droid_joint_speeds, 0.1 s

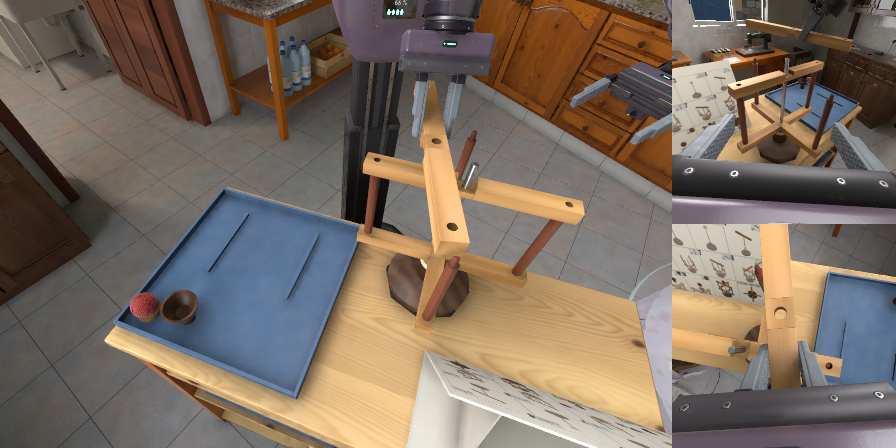R joints 134 18 -106 122 -78 10 22, 434 -49 402, 44 -10 -89, -21 -98 1, 30. L joints 74 111 -94 119 -18 59 -126, 377 293 361, 30 -92 -26, -95 -31 0, 110. Torso joints 886. Base. Camera 830 -241 690, -63 9 -77, 13 99 1

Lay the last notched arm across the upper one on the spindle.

[0.38, -1.01, -0.20, -0.56, 0.33, 0.53, 0.84, 1.00, 0.01, 0.01, 0.02, 0.02, -0.01, 0.00, 0.02, 0.00, -0.008, 0.000, 0.000, 0.00]
